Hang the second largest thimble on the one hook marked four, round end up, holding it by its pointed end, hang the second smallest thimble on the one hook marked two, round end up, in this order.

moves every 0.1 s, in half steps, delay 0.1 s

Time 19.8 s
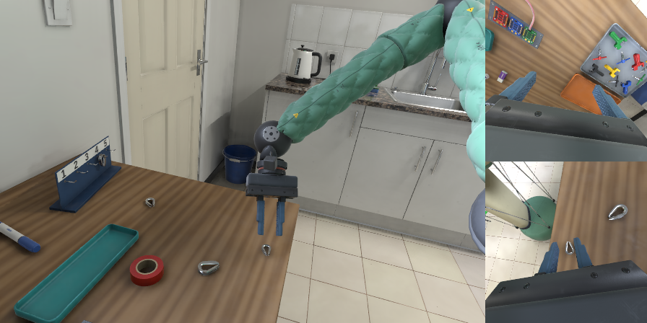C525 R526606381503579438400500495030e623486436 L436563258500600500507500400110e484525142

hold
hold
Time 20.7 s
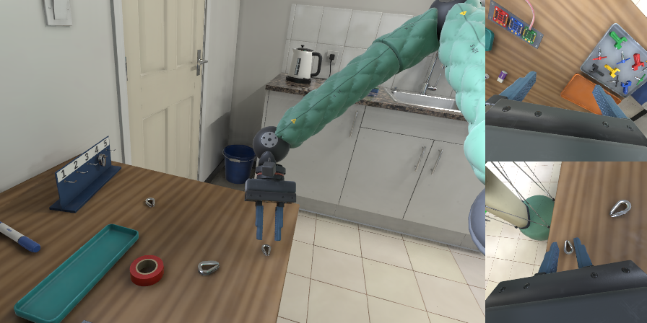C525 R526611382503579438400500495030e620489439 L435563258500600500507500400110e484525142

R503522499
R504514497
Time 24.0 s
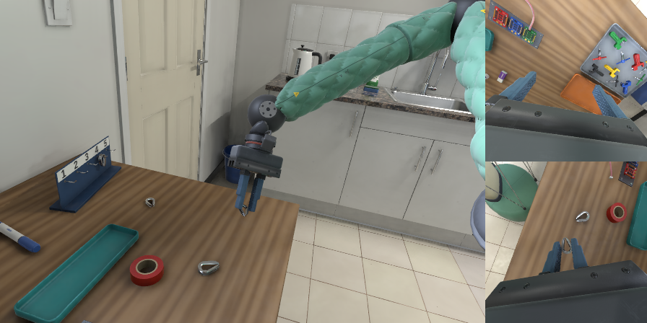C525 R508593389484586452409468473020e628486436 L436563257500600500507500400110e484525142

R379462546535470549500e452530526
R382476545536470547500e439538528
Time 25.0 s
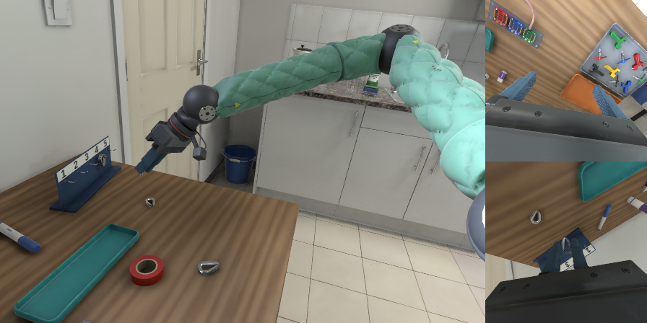C525 R445590413436576492473468409020e599507448 L435563258500600500507500400110e484525142

R391536529543482526500
R402536522538484523500
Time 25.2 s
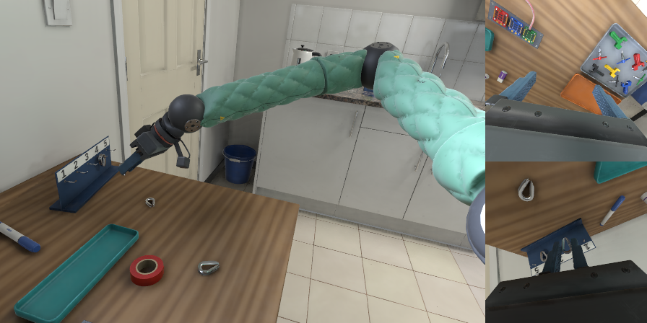C525 R433594417429571499483481403020e592518451 L435563258500600500507500400110e484525142

R420528513531490519500
R446520507521494511500
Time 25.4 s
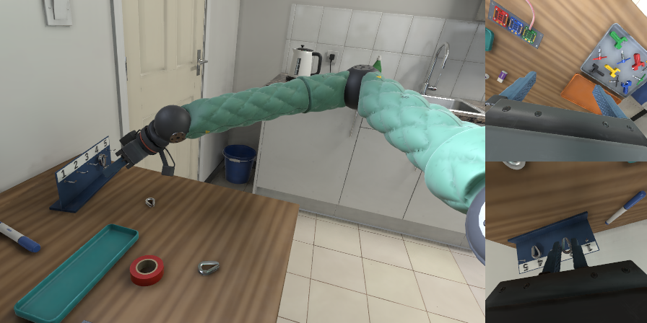C525 R421598419423564504490494401020e583539453 L435564258500600500507500400110e484525142

R468512501512496507500
R487504500507498504500
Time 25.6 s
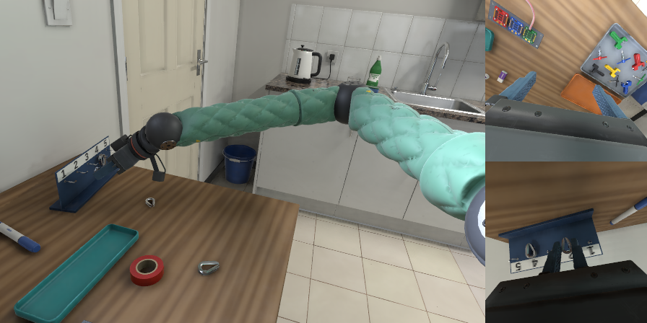C525 R417599420422562506491498400020e581543453 L435564258500600500507500400110e484525142

hold
hold
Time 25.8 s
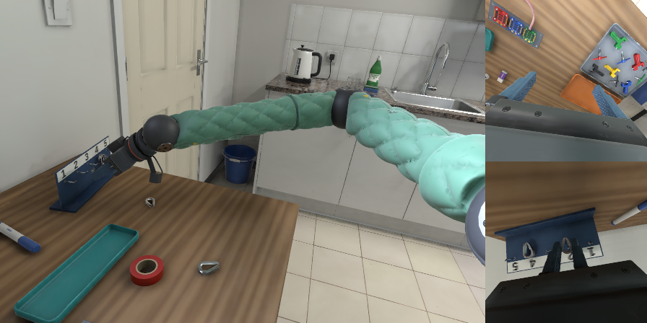C525 R416600420421561507492500400020e580547453 L436563258500600500507500400110e485525142

hold
hold
R498496499
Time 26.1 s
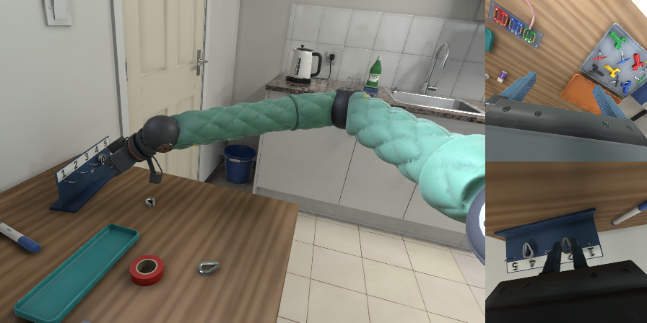C525 R416600420421561507492500400020e579547453 L436563258500600500507500400110e485525142

R494496499
R487498500
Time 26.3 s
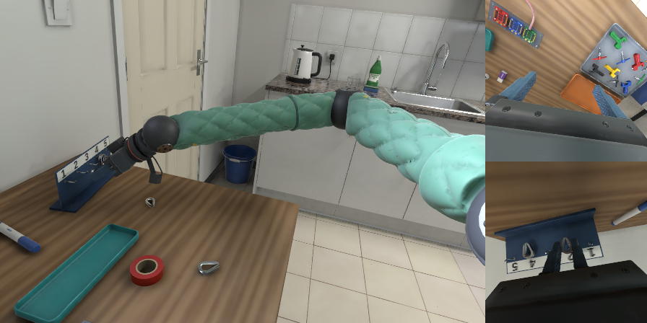C525 R416600420421561507492500400020e579548453 L435563258500600500507500400110e485525142

R480500498
R478498499
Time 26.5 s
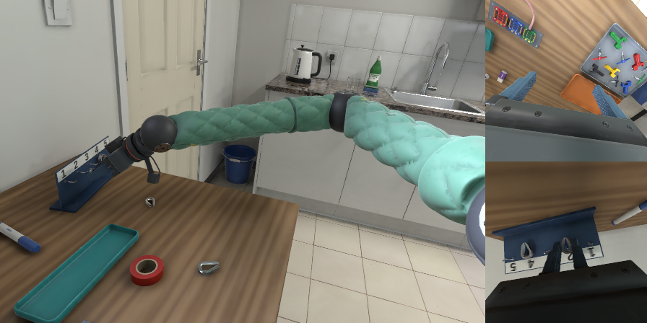C525 R414600420421561506492500400020e578551452 L436563258500600500507500400110e484525142

R478496499
R481498501
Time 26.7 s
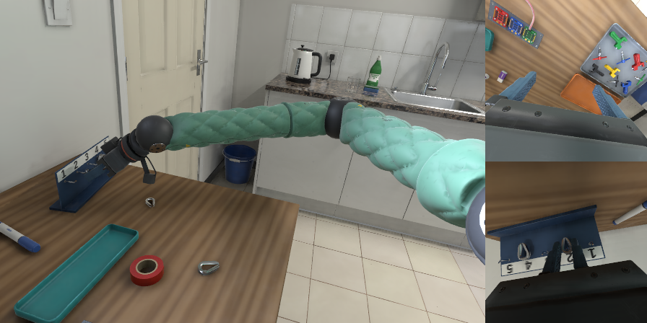C525 R411601420421562506492500400020e576556452 L435563258500600500507500400110e484525142

R486502501
R491504500
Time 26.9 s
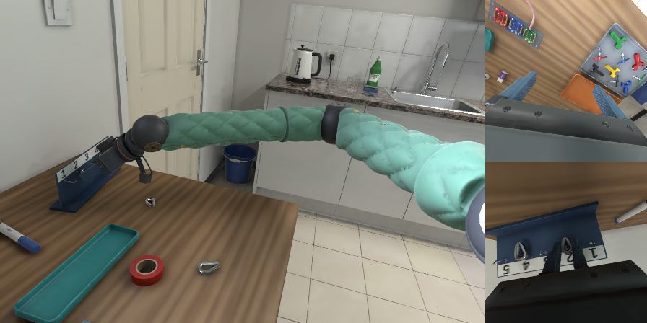C525 R409601420421562506492500400020e574560451 L435563258500600500507500400110e484525142

R498504499
R503502499
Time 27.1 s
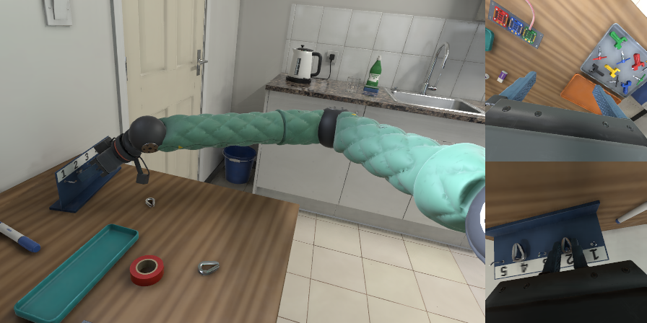C525 R407602420421561506492500400020e573562451 L435563258500600500507500400110e484525142

hold
hold
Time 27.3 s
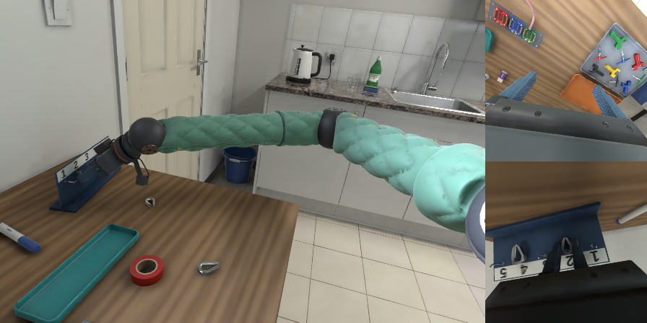C525 R407602420421561507492500400020e573562451 L435563258500600500507500400110e485525142

R503496499500500500514
hold
hold
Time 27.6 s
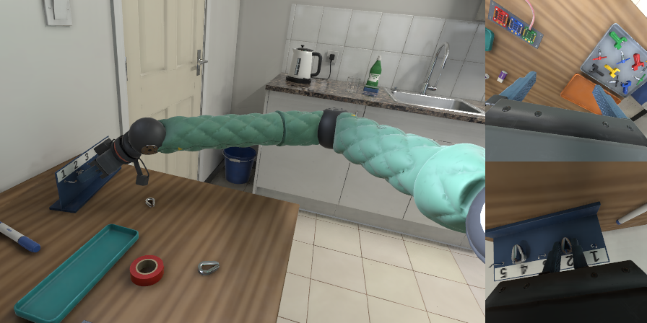C525 R408602420421561506492500400020e573562451 L436563258500600500507500400110e484525142

hold
R505496498
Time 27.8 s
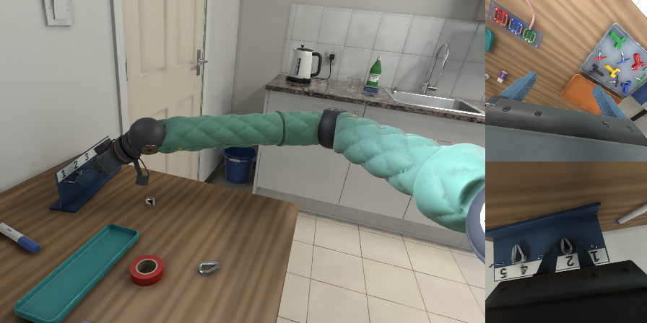C525 R408602420421561506492500400034e573562451 L435563258500600500507500400110e484525142

R515496497
R527496496
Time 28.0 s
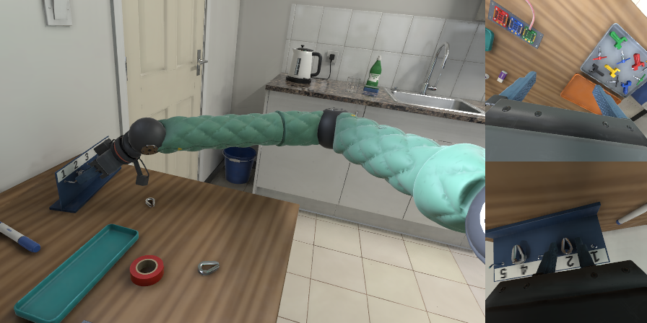C525 R408603420421561506492500400034e573562451 L435564258500600500507500400110e484525142

R545494497
R558490493
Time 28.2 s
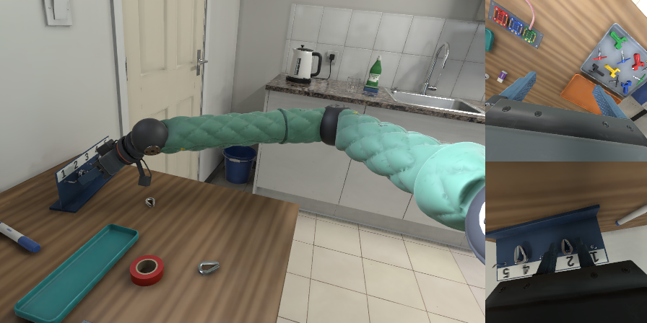C525 R411603420421561507492500400034e577555452 L435563258500600500507500400110e485525142

R569474494
R570460493
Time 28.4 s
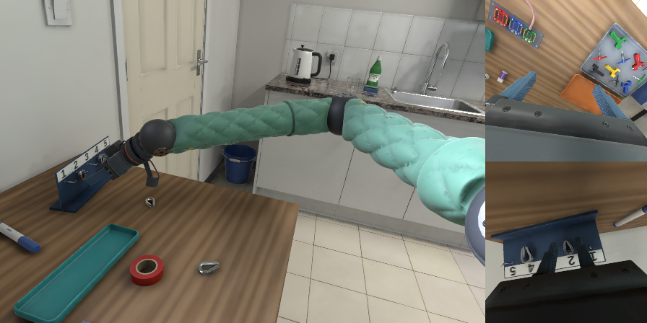C525 R415602420421561507492500400034e579549453 L436563258500600500507500400110e484525142

R558446493
R541444495
